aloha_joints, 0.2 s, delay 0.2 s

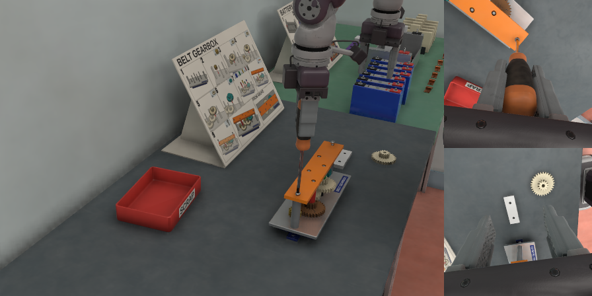R joints 17 9 29 117 0 24 -107, 346 -277 1081, 1 0 -100, -100 0 -1, 60. L joints -2 6 31 108 0 35 30, 382 179 1111, -1 0 -100, -48 88 0, 30. Torso joints 852. Base. Camera 127 1055 1541, 38 -79 -47, -90 -45 2
[-0.027, 0.108, 0.544, 1.889, 0.005, 0.605, 0.519, 0.32, 0.298, 0.158, 0.509, 2.039, -0.003, 0.426, -1.861, 0.64, 0.852, 0.000, 0.000, 0.000]

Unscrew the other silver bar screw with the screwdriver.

[-0.035, 0.108, 0.548, 1.891, -0.009, 0.599, 1.460, 0.22, 0.297, 0.158, 0.508, 2.039, -0.004, 0.427, -1.860, 0.64, 0.852, 0.000, 0.000, 0.000]
